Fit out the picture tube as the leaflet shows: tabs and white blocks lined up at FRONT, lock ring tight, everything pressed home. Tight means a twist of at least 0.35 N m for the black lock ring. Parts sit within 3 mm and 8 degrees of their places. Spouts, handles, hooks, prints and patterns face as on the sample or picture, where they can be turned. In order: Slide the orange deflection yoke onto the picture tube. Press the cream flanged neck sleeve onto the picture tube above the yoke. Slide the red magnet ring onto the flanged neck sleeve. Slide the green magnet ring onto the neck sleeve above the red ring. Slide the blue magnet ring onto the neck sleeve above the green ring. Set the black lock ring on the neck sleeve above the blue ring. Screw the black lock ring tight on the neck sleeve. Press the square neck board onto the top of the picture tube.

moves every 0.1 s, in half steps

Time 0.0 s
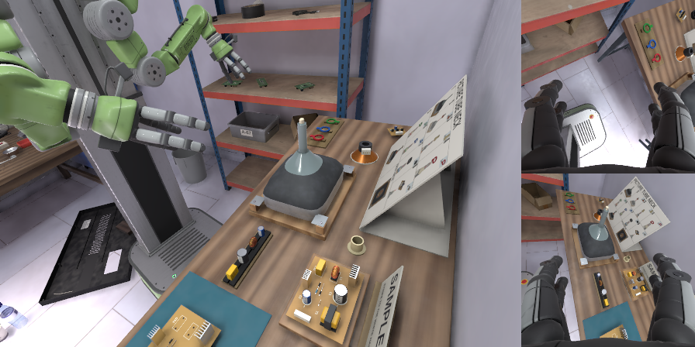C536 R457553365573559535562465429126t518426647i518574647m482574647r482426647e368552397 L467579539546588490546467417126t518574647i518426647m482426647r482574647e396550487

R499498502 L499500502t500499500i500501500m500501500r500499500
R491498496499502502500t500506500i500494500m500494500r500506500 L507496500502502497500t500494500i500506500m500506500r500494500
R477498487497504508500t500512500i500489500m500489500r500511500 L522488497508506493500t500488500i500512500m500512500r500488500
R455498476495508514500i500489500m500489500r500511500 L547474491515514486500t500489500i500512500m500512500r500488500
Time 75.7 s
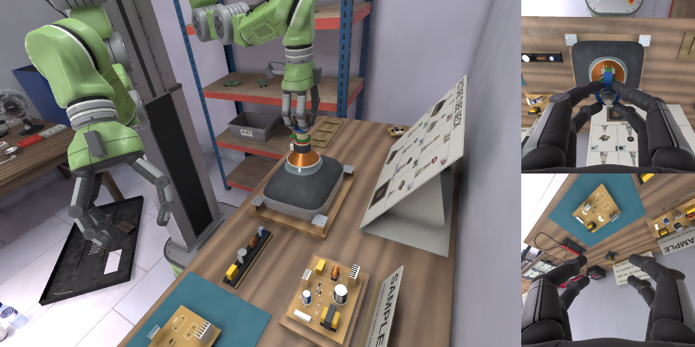C536 R447563320521585451592500539060t518462647i518538647m482538647r482462647e408554410 L517574407500600501553499585013t519513646i518484647m482484646r482516647e477523473

L499514504i500508497m500506498r500492497
L499510504t499494498i500510496m500509497r500489496
L499508502t499493498i500511496m500510497
L499506502i500512495m500510496r500488495
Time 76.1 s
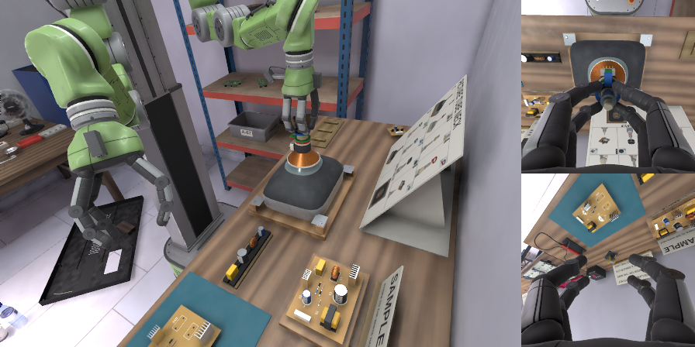C536 R446563321521585451592500539060t518462647i518538647m482538647r482462647e408554410 L517577408500600501553499585013t519513646i518484647m482484646r482516647e477524473

hold
Lm500511496
Lt499492497r500487495
Li500513495
L499504504i500512496
L499512504t499493497m500510496r500488495
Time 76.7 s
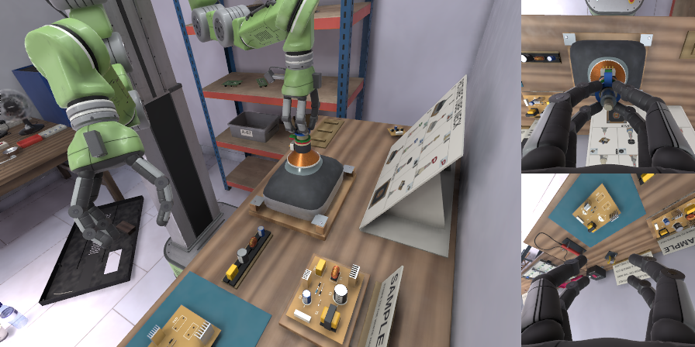C536 R446563321521585451592500539060t518462647i518538647m482538647r482462647e408554410 L517577408500600501553499585013t519513646i518484647m482484646r482516647e477524473

L499520504i500511496
L499524504m500509497r500489496
L498522503
L498514503
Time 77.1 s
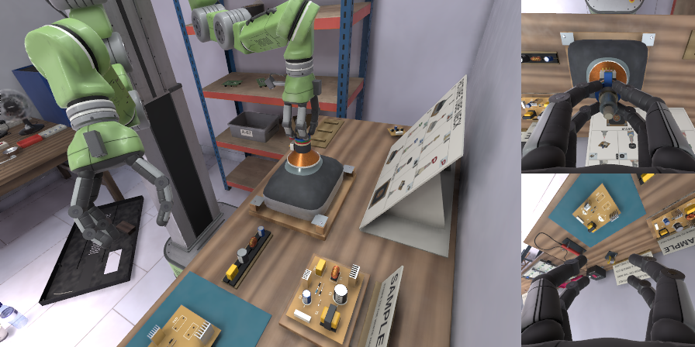C536 R446563321521585451592500539060t518462647i518538647m482538647r482462647e408554410 L517581408500600501553499585013t519513646i518484647m482484646r482516647e477526473

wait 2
L499504504t499495498i500509496m500508497r500490496
L499502504t499504499i500500498m500499499r500500498
L498500503t499514500i500490499m500489500r500511499
Lt499517500i500487500m500486500r500514500
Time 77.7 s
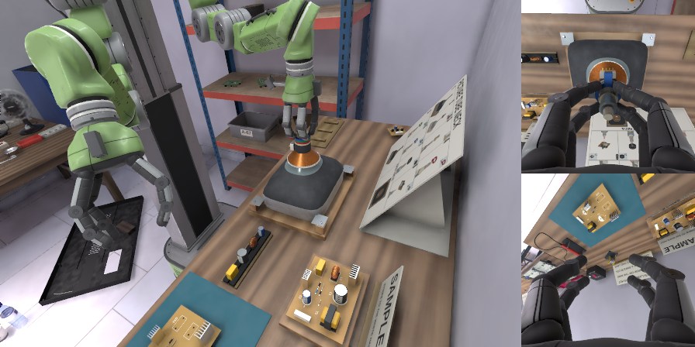C536 R447563320521585451592500539060t518462647i518538647m482538647r482462647e408554410 L517581408500600501553499585018t519516646i518482646m482483646r482517646e477526473

Lt500515501i500487501m500487501r500515501
L499496504t500507501r500508501
Lt500502500r500503500
Li500499500m500499500
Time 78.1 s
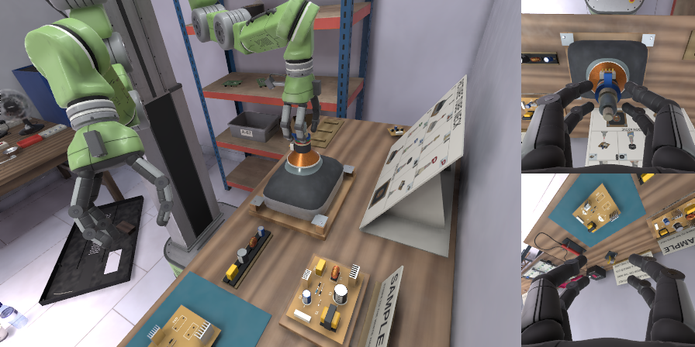C536 R446563321521585451592500539060t518462647i518538647m482538647r482462647e408554410 L517581408500600501553499585044t518531647i518470646m482470647r482530647e477526473

hold
hold
hold
L499498504
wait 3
L499482502500506500500t500506500i500494500m500494500r500506500
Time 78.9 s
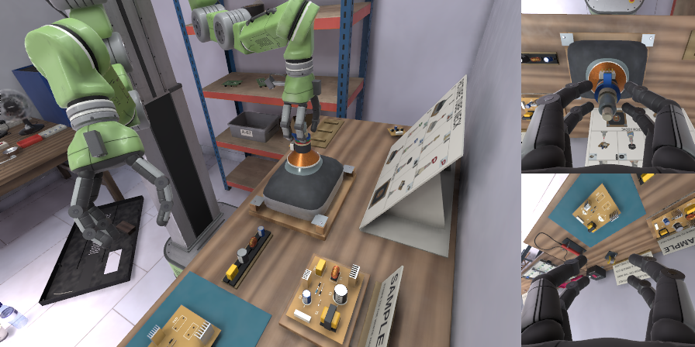C536 R446563321521585451592500539060t518462647i518538647m482538647r482462647e408554410 L517581408500600501553499585044t518530646i518470646m482470647r482530646e477526473

L499462502500514500500t500509500i500490500m500490500r500510500
L499434504500524500500
L501420508500528500500e505470496
L509430527498520496500
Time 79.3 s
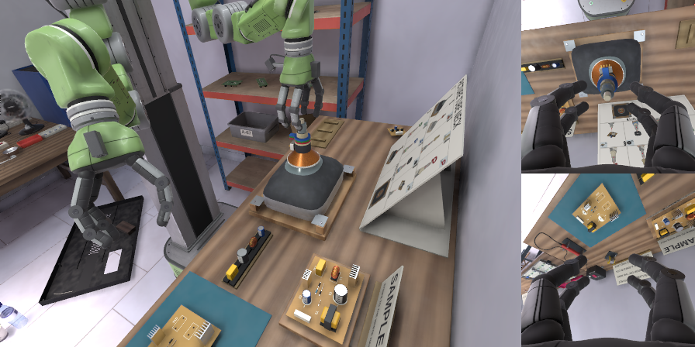C536 R447563320521585451592500539060t518462647i518538647m482538647r482462647e408554410 L517568408500600500565499576062t518539646i518461646m482461647r482539646e477521473

L520452550496510495500
L529478575496502492500
L535496587494500491500
L536508588496500489500
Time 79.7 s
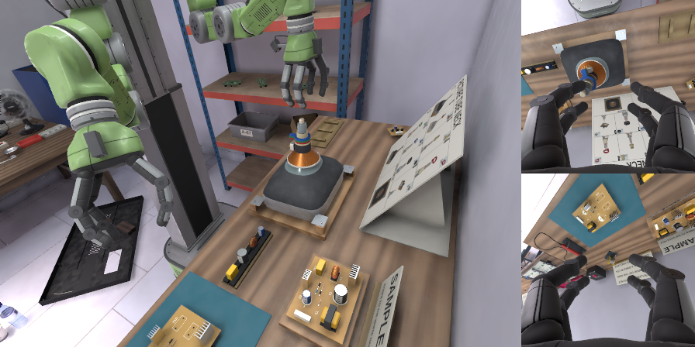C536 R447563321521585451592500539060t518462647i518538647m482538647r482462647e408555410 L523562422506600496568498573063t518539646i518460646m482460647r482540646e475524483

L534514584497500490500
L531516579497500490500
L529518575497500490500
L532522577498500489500
